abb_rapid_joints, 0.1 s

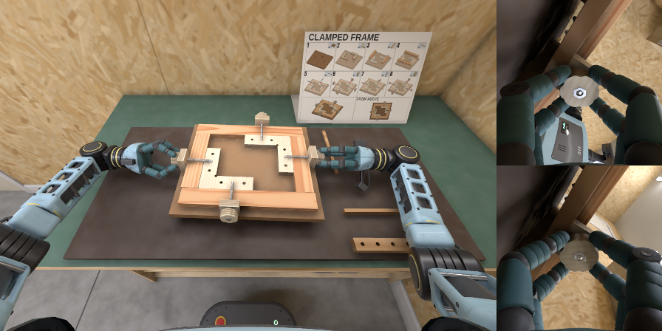R joints 25 26 0 62 114 -99 -125, 504 -209 83, 4 100 0, -57 2 82, 19, tips 19 -17 130, 19 18 131, -19 17 131, -19 -18 130. L joints 36 43 -38 58 145 -92 112, 498 208 83, -5 -100 0, 57 -3 82, 16, tips 19 16 131, 19 -16 131, -19 -17 131, -19 17 131. Torso joints 686. Base. Head 0 52. Camera 129 0 529, 61 0 -79, 0 -100 0
T_ROB_R: MoveAbsJ [24.6,26.0,0.0,62.3,113.6,-99.5,-125.3], vmax, fine, tool0;
T_ROB_R: g_MoveTo 18.7;
T_ROB_R: Set_thumb [18.6,-17.4,130.4];
T_ROB_R: Set_index [18.6,17.6,130.7];
T_ROB_R: Set_middle [-18.6,17.2,130.6];
T_ROB_R: Set_ring [-18.6,-17.6,130.4];
T_ROB_L: MoveAbsJ [36.0,43.1,-38.4,57.7,144.6,-91.6,112.4], vmax, fine, tool0;
T_ROB_L: g_MoveTo 16.0;
T_ROB_L: Set_thumb [19.2,16.3,130.6];
T_ROB_L: Set_index [18.6,-15.8,131.2];
T_ROB_L: Set_middle [-18.6,-17.0,130.6];
T_ROB_L: Set_ring [-18.6,17.2,131.0];
Set_torso [686.1];
Set_base [0.0,0.0,0.0];
Set_head [0.0,52.0];

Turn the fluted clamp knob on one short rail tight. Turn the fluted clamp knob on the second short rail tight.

T_ROB_R: MoveAbsJ [24.6,26.4,-0.6,62.3,114.1,-99.1,-118.5], vmax, fine, tool0;
T_ROB_R: g_MoveTo 3.7;
T_ROB_R: Set_thumb [18.6,-12.9,128.9];
T_ROB_R: Set_index [18.6,10.9,128.0];
T_ROB_R: Set_middle [-18.6,10.2,128.3];
T_ROB_R: Set_ring [-18.6,-10.9,128.2];
T_ROB_L: MoveAbsJ [35.4,42.8,-37.1,58.0,143.7,-91.8,105.9], vmax, fine, tool0;
T_ROB_L: g_MoveTo 0.9;
T_ROB_L: Set_thumb [19.0,10.3,128.4];
T_ROB_L: Set_index [18.6,-1.1,125.4];
T_ROB_L: Set_middle [-18.6,-4.8,126.6];
T_ROB_L: Set_ring [-18.6,2.9,126.3];
Set_base [0.0,-0.2,0.0];
